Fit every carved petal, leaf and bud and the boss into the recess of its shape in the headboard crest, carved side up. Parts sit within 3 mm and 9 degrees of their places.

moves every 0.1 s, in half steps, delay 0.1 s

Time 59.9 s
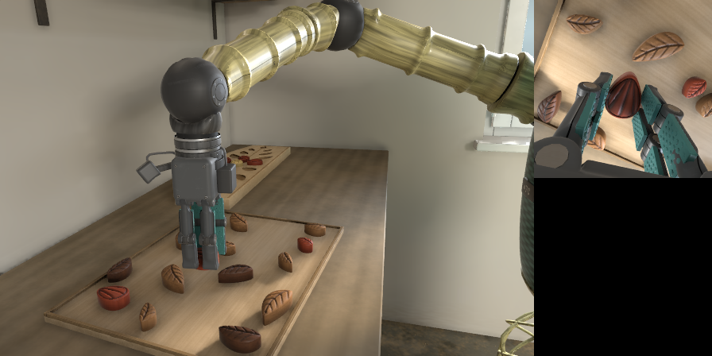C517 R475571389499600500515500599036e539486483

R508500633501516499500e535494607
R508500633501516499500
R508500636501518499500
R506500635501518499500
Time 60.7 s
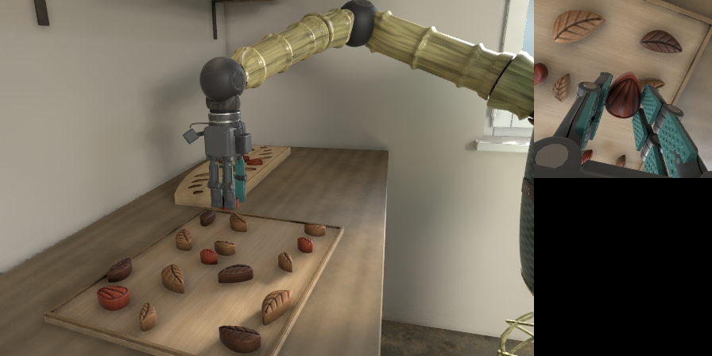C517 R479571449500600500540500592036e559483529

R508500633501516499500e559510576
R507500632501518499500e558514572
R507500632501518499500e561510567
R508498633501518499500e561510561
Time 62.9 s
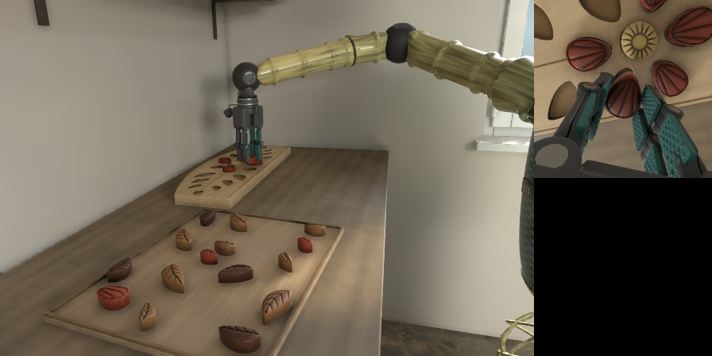C517 R485575553500600500574500567036e601495572

hold
hold
R501510499e501512504
R503520497500498500500
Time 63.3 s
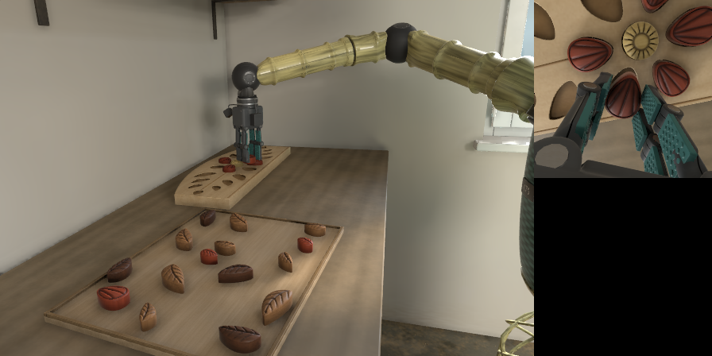C517 R485575553500600500574500567036e601495572

R501524499
R499520499
R499514499
R499508501
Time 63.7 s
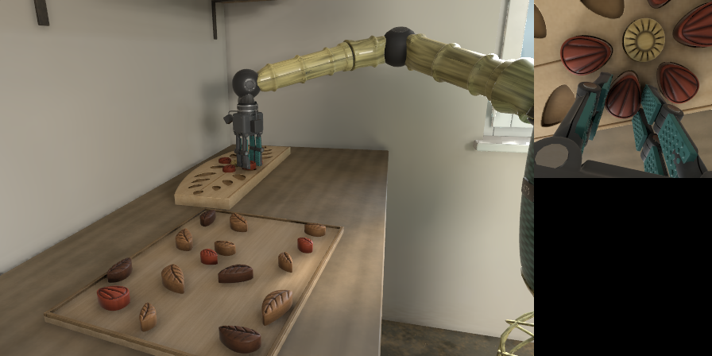C517 R485581553500600500574500568036e601498573

R500504497
hold
R503502497
R504502499
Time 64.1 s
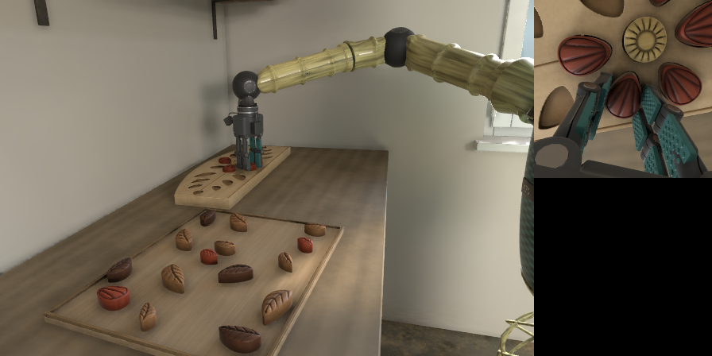C517 R485582553500600500574500568036e601498573

R503504500
R499506499
hold
hold
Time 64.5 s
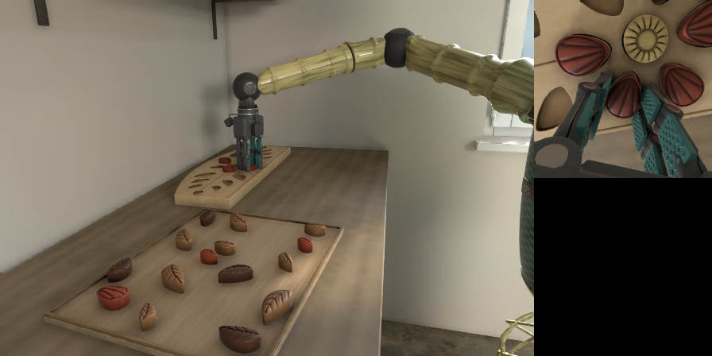C517 R485583553500600500574500568036e601498573

hold
hold
R500500500499500501510
R500500500499500501506
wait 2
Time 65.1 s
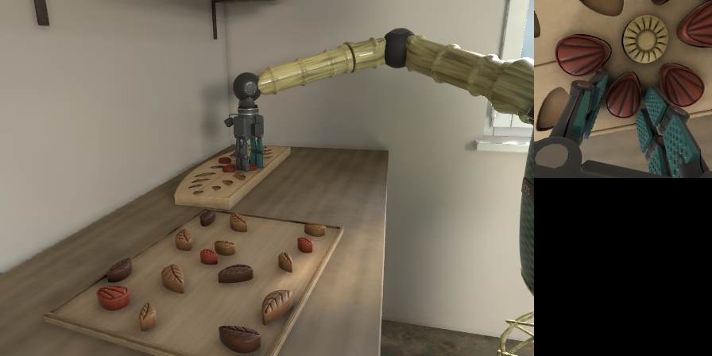C517 R485583553500600500574500568046e601499573

R499492499
R501482499
R500466492500498500500
R495452480
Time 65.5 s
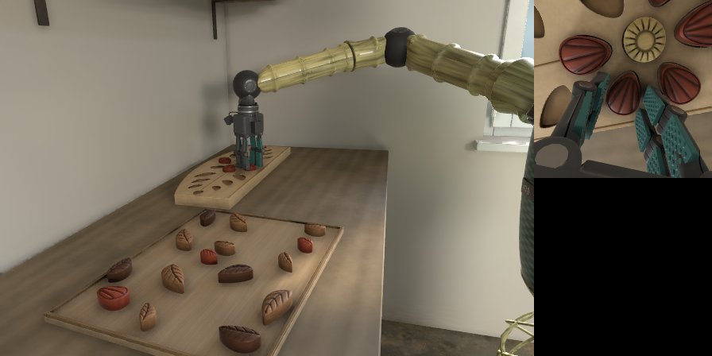C517 R485580552500600500573501568042e601498573

R488454456501494499506
R481468425501486499500
R476482405500474500500
R474490397500464500500
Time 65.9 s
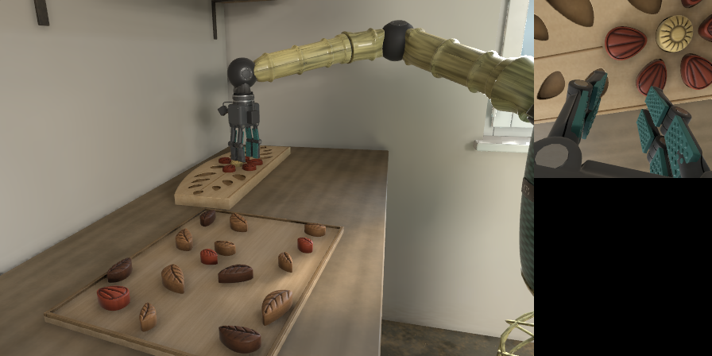C517 R482572540500600500567500574048e598493570

R474496397500454500500
R474500397500444500500
R474500397500438500500e449506466
R474500397500434500500
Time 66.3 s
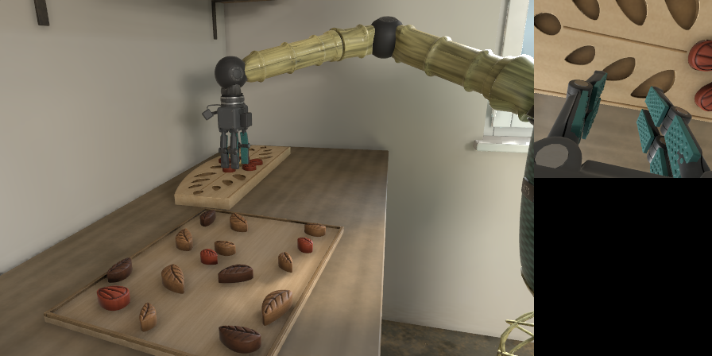C517 R476571518500600501535499594048e587491562

R474500397499430501500
R473498396499428501500
R474500397500430500500
R473500399500430500500
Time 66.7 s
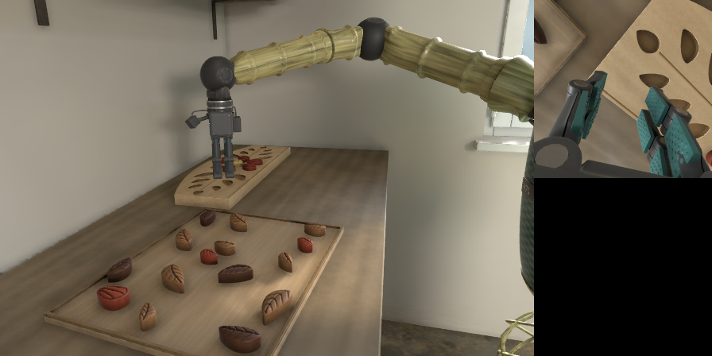C517 R470571495500600500481500598048e575492553

R473500399500430500500
R474500397499430501500
R474498397499430501500
R474500400500432500500
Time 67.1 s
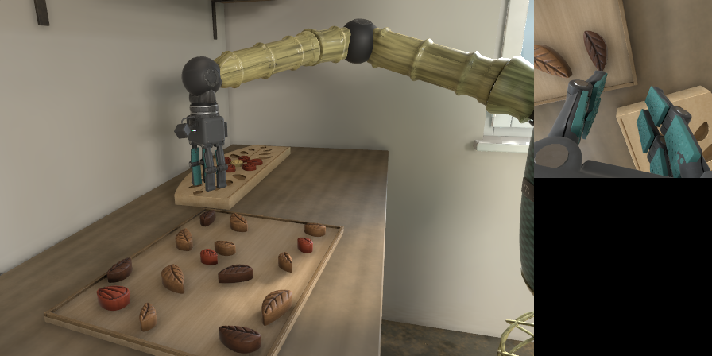C517 R464571472500600500433500574048e563494541

R474500397500430500500
R473500399499430501500
R474500397499430501500
R476500399500430500500
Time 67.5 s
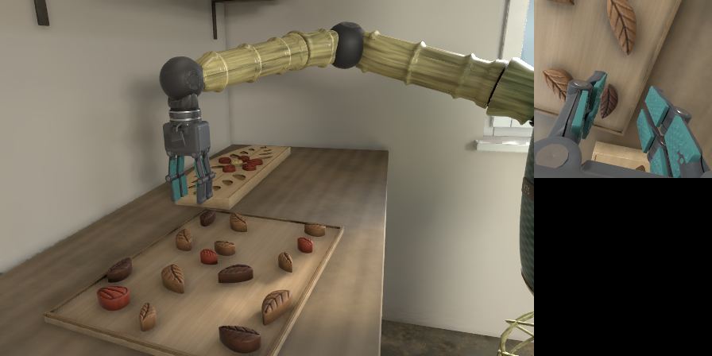C517 R458571449500600500404500529048e552497526

R474500397499430501500
R474500397499430501500
R473500399500430503500
R473500399500430503500
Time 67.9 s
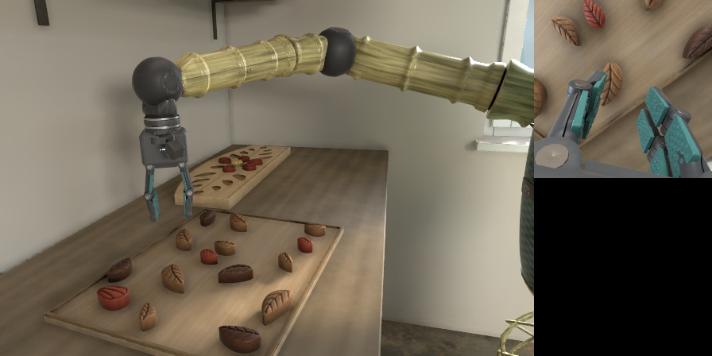C517 R452571427501600500403501475048e542501509

R474500397500430500500
R474500397500432500500
R474504397500436503500
R474510400500442503500
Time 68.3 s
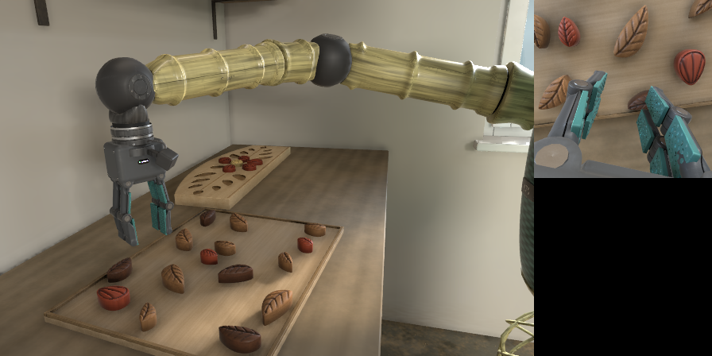C517 R446571404501600500429501429048e534505488

R477516412499452501500
R479524426499462501500
R486526447500474503500
R492520466500484503500
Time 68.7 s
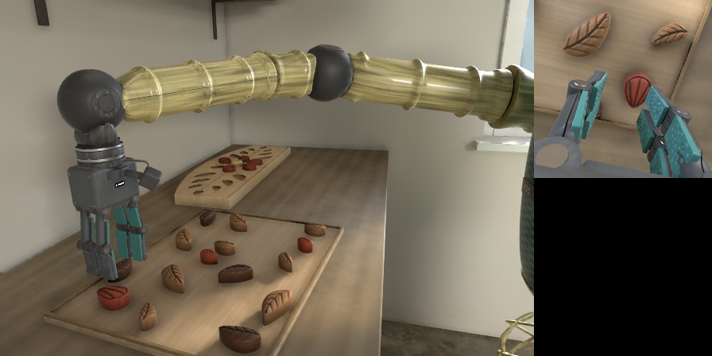C517 R441575385501600500458500409048e531511467

R496512482500492503500
R497506494
hold
R500500500500500500500
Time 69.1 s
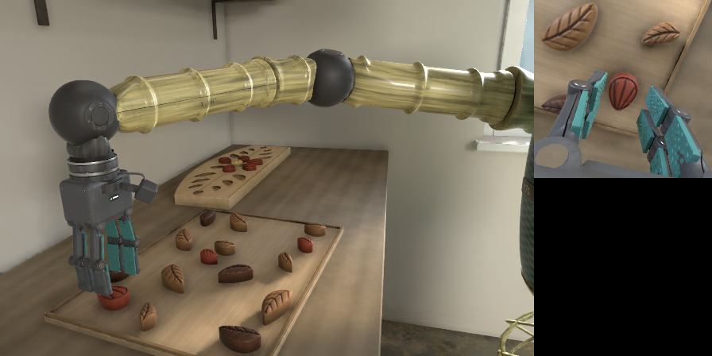C517 R440578382500600500463500407048e530514461

hold
hold
hold
R501498501
R501500504
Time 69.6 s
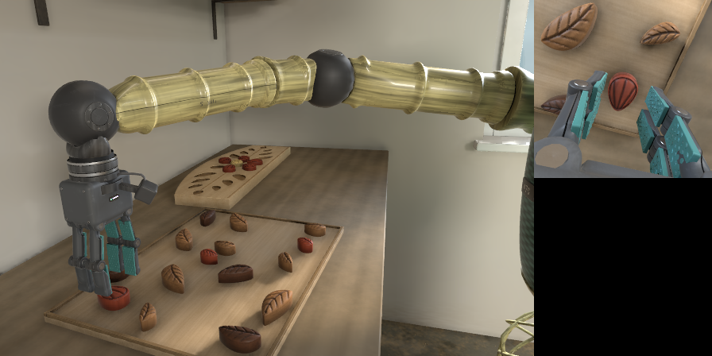C517 R440578382500600500463500407048e530514461

hold
hold
hold
R503510497500498500500
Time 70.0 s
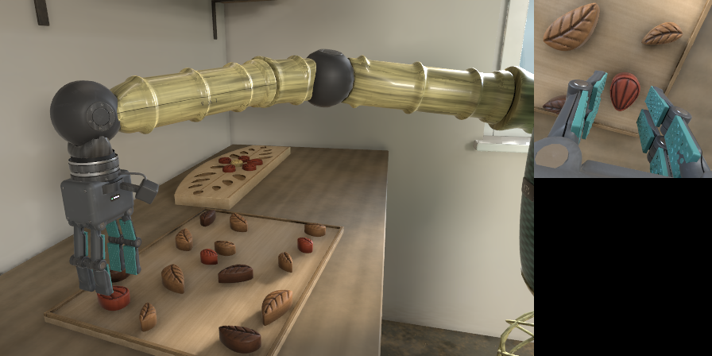C517 R440578382500600500463500407048e530514462

R507522496
R506528497500498500500
R501524499
R500518500
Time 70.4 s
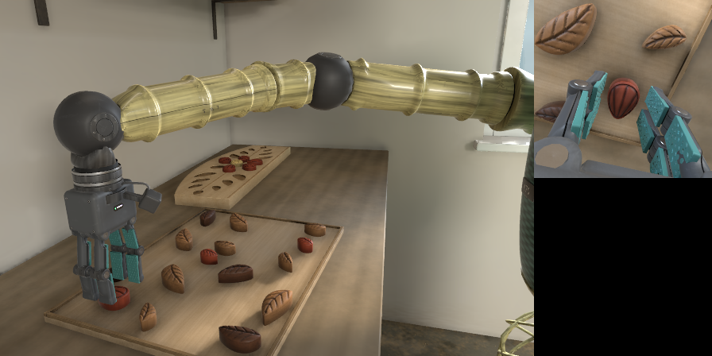C517 R441582382500600500464500407048e530516462

R500512500500500500481
hold
R500502500
hold
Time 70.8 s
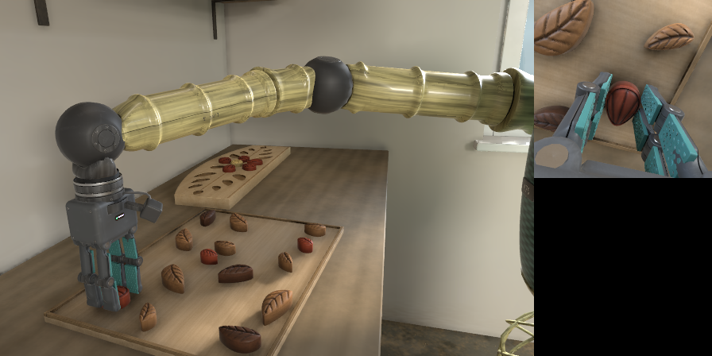C517 R441585382500600500464500407036e530517462

R500498500
R500484500
R501464504500500500490
R504444527500502500500
R506436555500506500500
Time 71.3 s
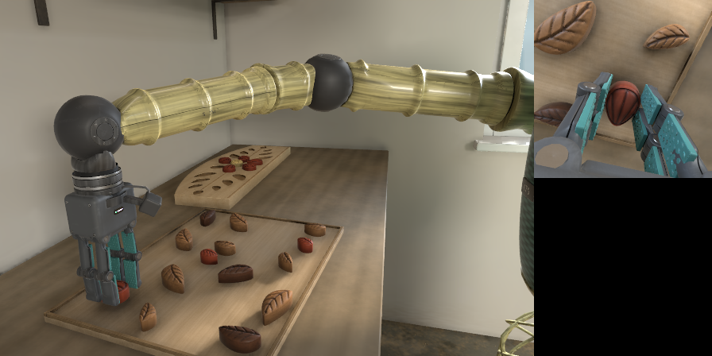C517 R441581382500600500464500407036e530515463

R509452591499516499500
R511476616499526499500
R511492628499536499500
R512498629500546497500
